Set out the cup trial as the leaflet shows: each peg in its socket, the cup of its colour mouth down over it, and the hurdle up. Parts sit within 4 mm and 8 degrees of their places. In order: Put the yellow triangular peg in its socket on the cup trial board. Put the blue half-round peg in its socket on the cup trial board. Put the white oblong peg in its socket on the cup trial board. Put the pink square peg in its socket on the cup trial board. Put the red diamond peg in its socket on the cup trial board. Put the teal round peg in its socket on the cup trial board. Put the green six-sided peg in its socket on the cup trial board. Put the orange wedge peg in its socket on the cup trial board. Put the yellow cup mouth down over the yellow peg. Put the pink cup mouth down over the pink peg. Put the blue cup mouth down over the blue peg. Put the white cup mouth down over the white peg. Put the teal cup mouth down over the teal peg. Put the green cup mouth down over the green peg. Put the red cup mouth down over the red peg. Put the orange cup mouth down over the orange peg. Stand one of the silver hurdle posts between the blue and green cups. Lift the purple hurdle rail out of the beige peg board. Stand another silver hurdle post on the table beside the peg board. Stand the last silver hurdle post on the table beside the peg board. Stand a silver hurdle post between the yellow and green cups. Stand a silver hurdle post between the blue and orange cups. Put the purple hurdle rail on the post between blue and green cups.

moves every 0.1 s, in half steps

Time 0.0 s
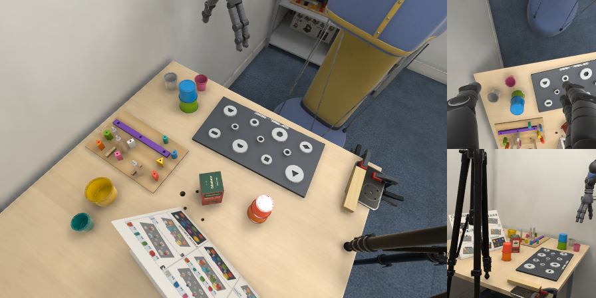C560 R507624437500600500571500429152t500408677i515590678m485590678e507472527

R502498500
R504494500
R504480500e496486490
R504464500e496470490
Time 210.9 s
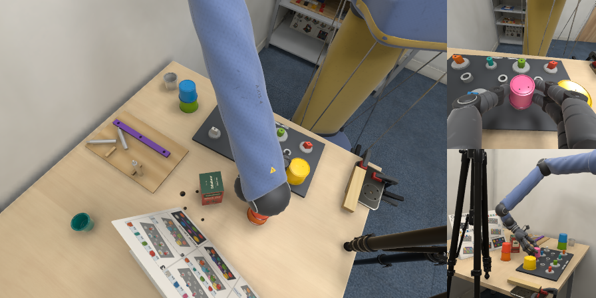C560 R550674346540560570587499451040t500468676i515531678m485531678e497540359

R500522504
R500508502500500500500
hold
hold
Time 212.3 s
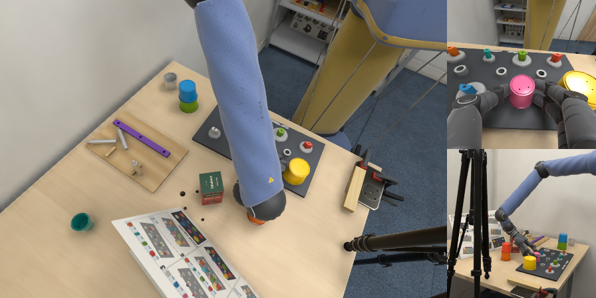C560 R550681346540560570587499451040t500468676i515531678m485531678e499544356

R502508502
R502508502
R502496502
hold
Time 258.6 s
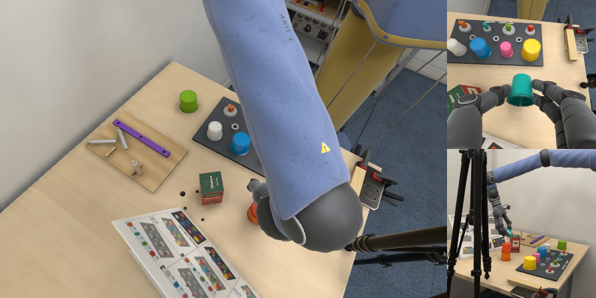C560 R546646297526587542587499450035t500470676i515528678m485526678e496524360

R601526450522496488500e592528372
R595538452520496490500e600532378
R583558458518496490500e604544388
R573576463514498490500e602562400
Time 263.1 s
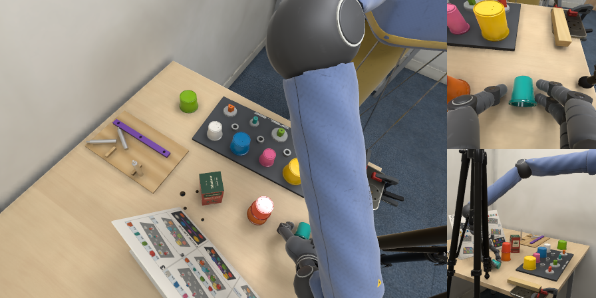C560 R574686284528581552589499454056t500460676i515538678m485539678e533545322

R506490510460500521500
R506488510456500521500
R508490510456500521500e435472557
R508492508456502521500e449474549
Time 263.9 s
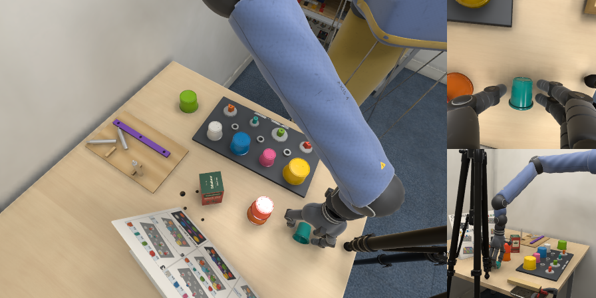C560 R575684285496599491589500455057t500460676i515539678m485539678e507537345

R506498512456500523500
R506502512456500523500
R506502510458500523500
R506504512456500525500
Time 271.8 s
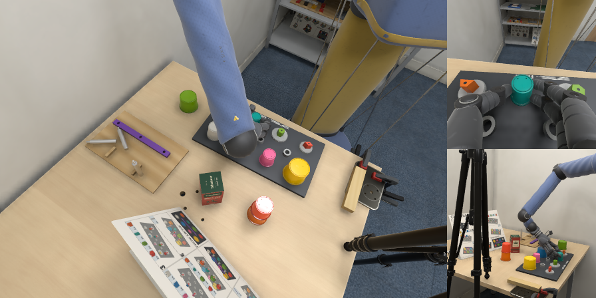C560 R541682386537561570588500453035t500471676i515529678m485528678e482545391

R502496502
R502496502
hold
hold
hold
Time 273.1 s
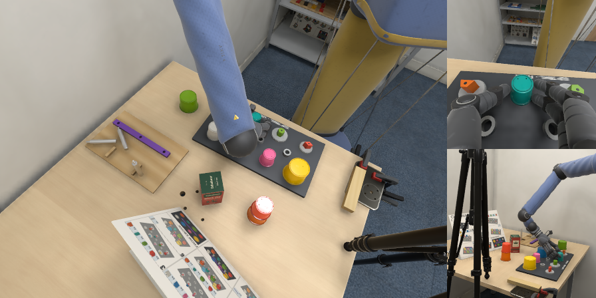C560 R541682386537561570588500452045t500465677i515534678m485532678e482545391

Rm500503500
hold
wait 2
R502482502
R500462502t500496500i500504500m500504500
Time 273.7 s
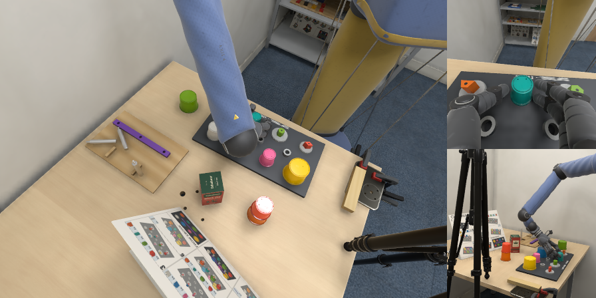C560 R541681386537561570588500452048t500464677i515535678m485534678e482544392

R498432510500502500500t500487500i500512500m500513500
R492412524500506500500t500484500i500516500m500516500
R481430556498512500500t500487500i500513500m500513500
R470460585498518502500
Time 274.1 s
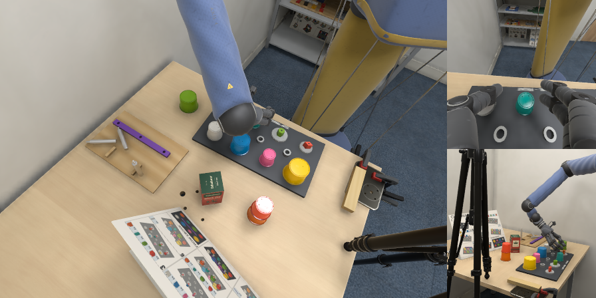C560 R538666392540563567585500448077t500449677i515549678m485549678e477538410

R460480597498522502500
R456488601498524502500
R452492597496524502500
R440494587496528504500e511484640
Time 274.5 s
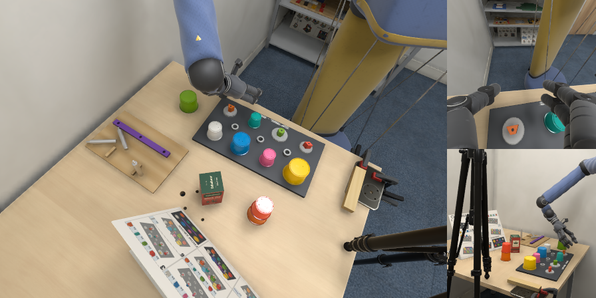C560 R528663413550565556575500434082t500447677i515551678m485551678e475533444

R426494577496532506500e519486636
R405494552494534506500
R384492526496536508500
R382492490496534508500
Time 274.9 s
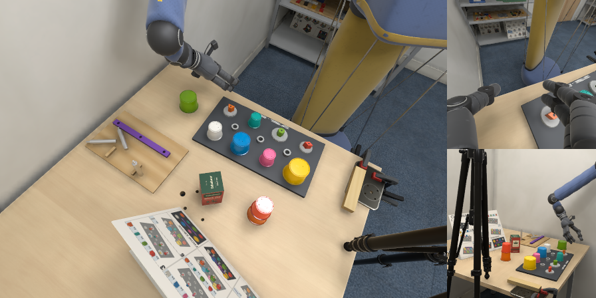C560 R507662424560570539554500416082t500447677i515551678m485551678e478530469

R383494462496532506500
R391500446498528506500
R401506444500524508500
R423514452500518506500
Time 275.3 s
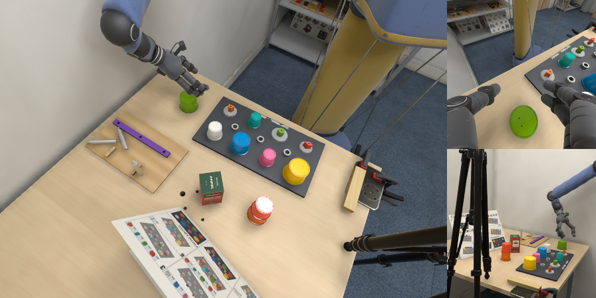C560 R482662415565573523534500406082t500447677i515551678m485551678e477529464

R449522465498512504500e489498430
R474524481498506504500e491496444
R492520492e493500458
R502510496
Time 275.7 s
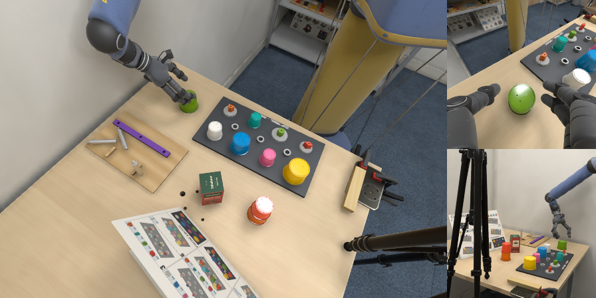C560 R474667410565574519528500404082t500447677i515551678m485551678e476529455

hold
hold
hold
hold
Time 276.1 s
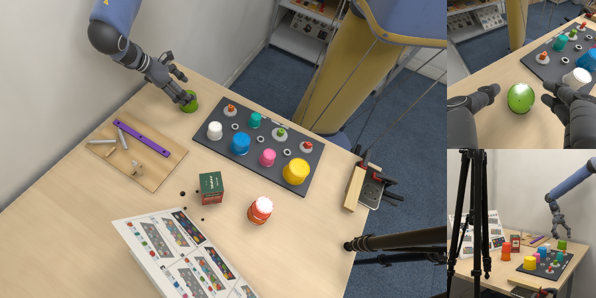C560 R474668410565574519528500404082t500447677i515551678m485551678e476528454

R502508500
R502520502
R500532502
R500540502t500504500i500496500m500496500
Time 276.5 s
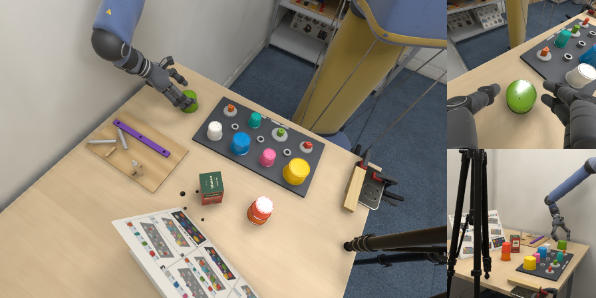C560 R474674410565574519528500404082t500447677i515551678m485551678e475530450

R502536502t500505500i500495500m500495500
R502528502t500505500i500495500m500495500
R500518502t500505500i500495500m500495500
R502510500t500505500i500495500m500495500
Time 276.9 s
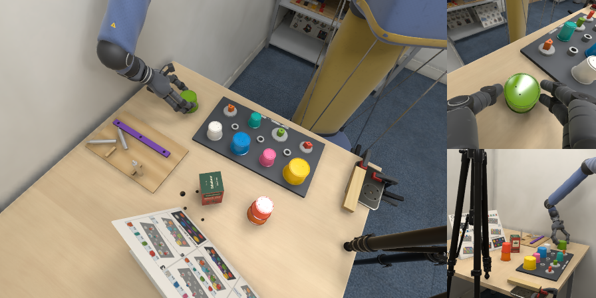C560 R474681410565574519528500404070t500453677i515545678m485545678e475532445

R502504502t500505500i500495500m500495500
Rt500505500i500495500m500495500
Rt500501500i500495500m500499500
Rt500502500i500499500m500499500
Rt500506499i500497499m500496499
Rt500510498i500495499m500493499
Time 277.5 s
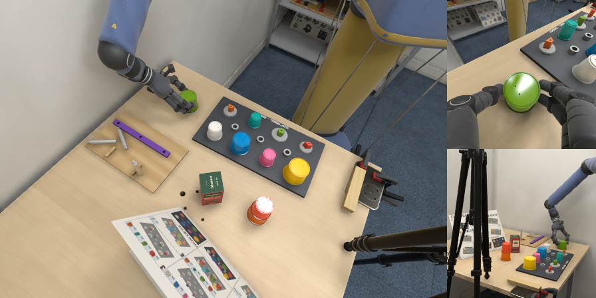C560 R474681410565574519528500404064t500456677i515542678m485543678e475532445

R504494502i500493499
R504484502t500510498i500493499m500492499
R506470500i500492499
R524446494
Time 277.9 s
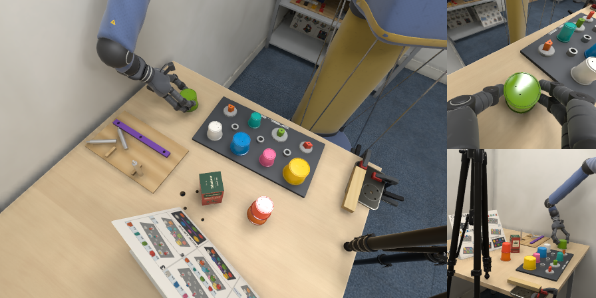C560 R474678410564574519528500404062t500458676i515541678m485542678e475531447

R546424485t500509499
R576426475
R599442466
R611458460
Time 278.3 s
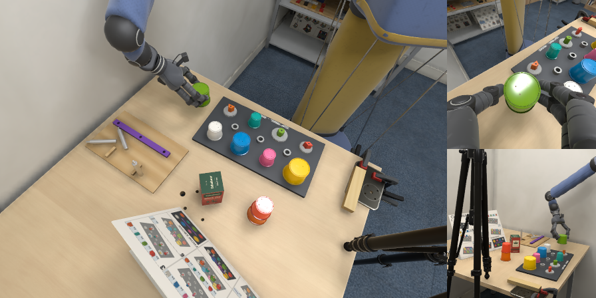C560 R489664404563575519528500404062t500457676i515541678m485542678e477526461

R615470458
R617480456
R619482458
R617482458e496512492
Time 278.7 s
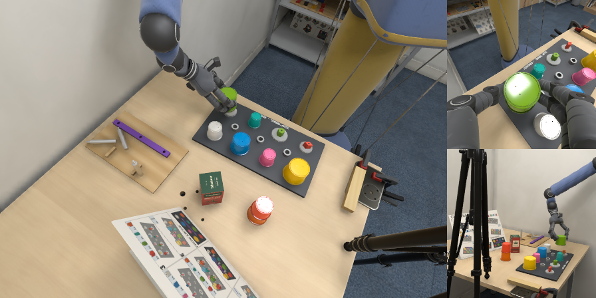C560 R515659394564575519529500404062t500457676i515541678m485542678e477525463

R619482458e498514484
R621484456e495516474
R617488458
R617496458
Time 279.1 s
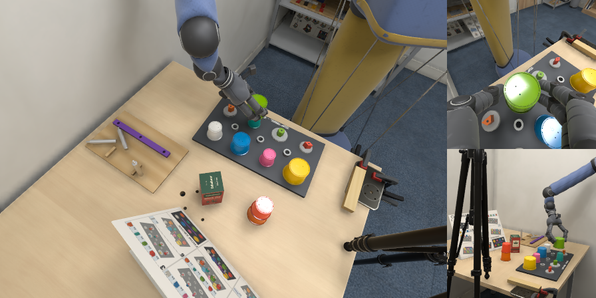C560 R540656385564575519528500404062t500457677i515541678m485542678e476528458

R617508458
R603532464
R587556470
R552566483
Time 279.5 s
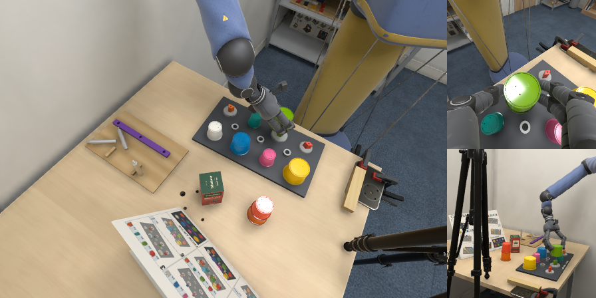C560 R563663376564574519529500404062t500457677i515541678m485542678e474532441

R518562496
R504546504
R502526504
R502512502
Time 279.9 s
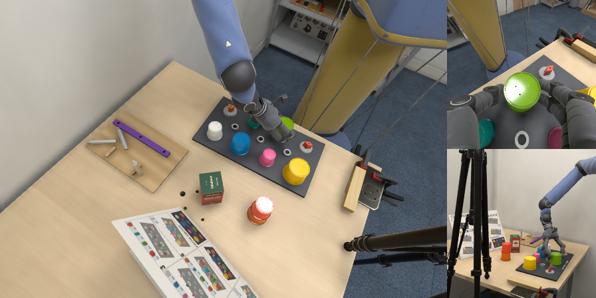C560 R565674375565574519528500404062t500457677i515541678m485542678e474535433

hold
hold
hold
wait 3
R500500502500500502500
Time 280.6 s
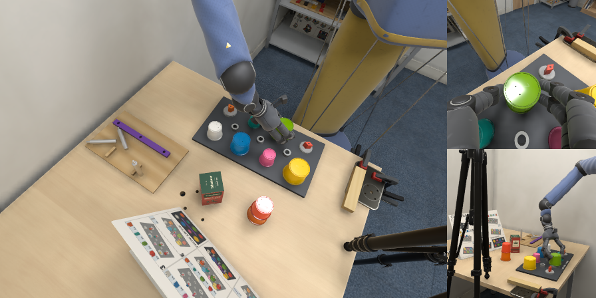C560 R565674375564574518528500404062t500457677i515541678m485542678e474535433

R500502504498500504500
R502504504
R502508502
R502510500
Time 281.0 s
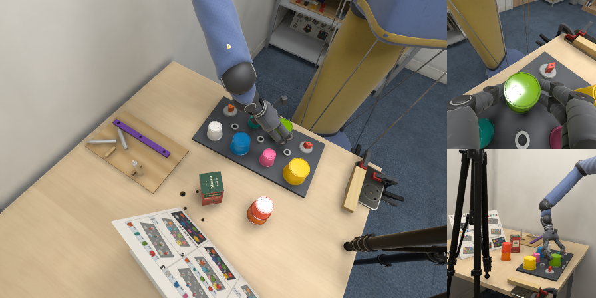C560 R565676375563575518528499404062t500457677i515541678m485542678e474536432

R502508502
R500508504
R500508504
R502508502
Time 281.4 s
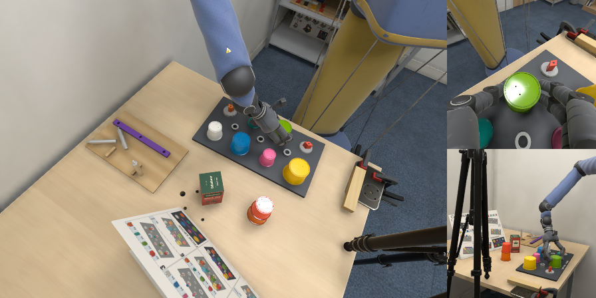C560 R565678376563575518528499404062t500458676i515541678m485542678e474536431

R502496502
hold
hold
hold
hold
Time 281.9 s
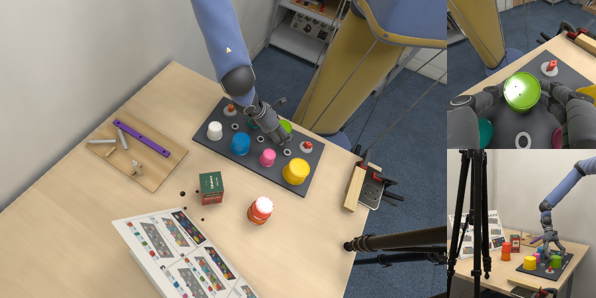C560 R565678376563575518528499404061t500457677i515541678m485542678e474536431

hold
R502496500t500507499i500495499m500494499
Rt500502500i500498500m500498500
R502496502t500499500i500501500m500501500
R502496502t500498500i500502500m500502500
Rt500497500i500504500m500503500
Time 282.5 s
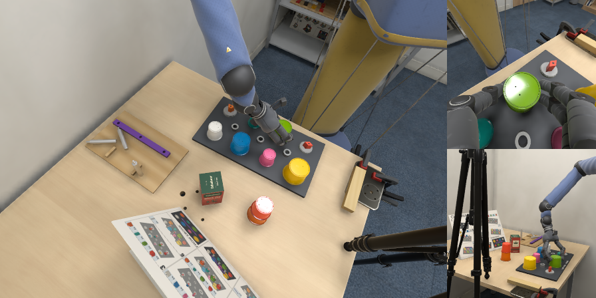C560 R565678376563575518528499404066t500455677i515543678m485544678e474536431

Rt500496500i500504500m500504500
Ri500504500m500504500
Rm500502500
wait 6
R500498502
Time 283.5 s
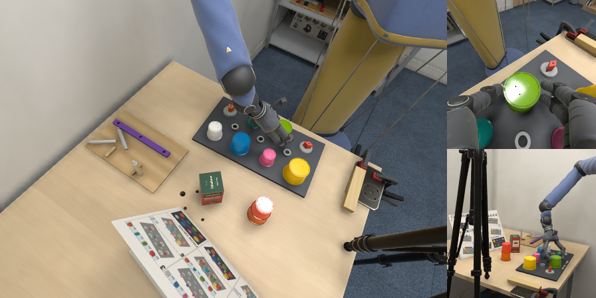C560 R565678376563575518528499404073t500452677i515547678m485547678e474536431

hold
hold
hold
R502482502
R502462498
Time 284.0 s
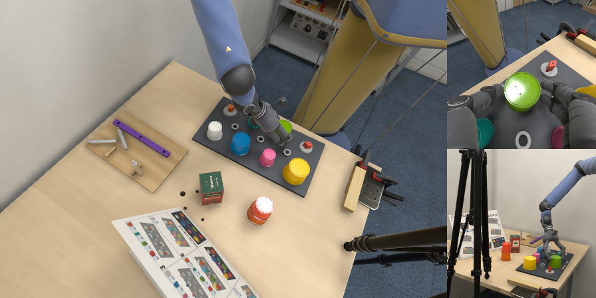C560 R565677376563575518528499404073t500452677i515547678m485547678e474536432

R498434486500498504500
R493414468498496508500t500503500i500497500m500497500
R483428432494492518500m500498500
R474450398493488526500m500497500
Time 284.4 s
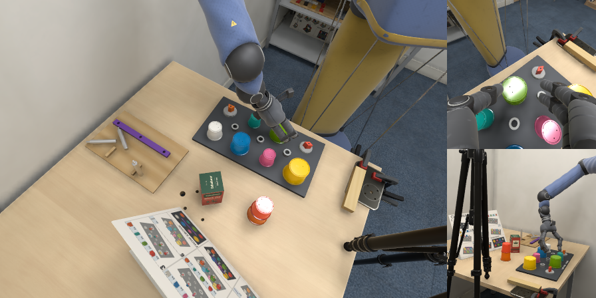C560 R562662367557581517531499405069t500453677i515545678m485545678e474533436

R470468381491488530500t500503500i500498500m500498500
R468476377489488532500t500501500i500499500m500499500
R468478381489486532500e510506398
R468476381489486532500t500499500e514498398
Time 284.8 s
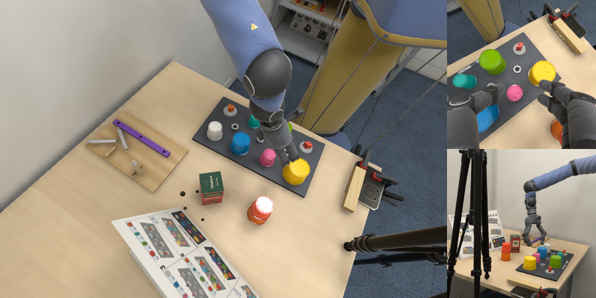C560 R553656341536592515539499408066t500455677i515544678m485544678e476535416

R468476379487488532500
R468480381485488532500
R470484383485488532500
R470494393485488530500
